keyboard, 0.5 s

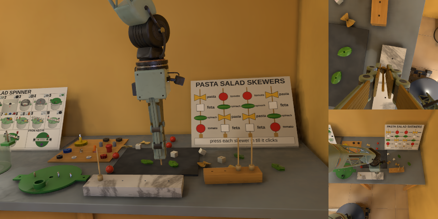R -31 286 769, 2 100 0, -12 1 -99, 14. Base. Camera 404, -1 21 98, 100 6 0

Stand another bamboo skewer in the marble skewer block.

> a91 f16 s8 e1 x14
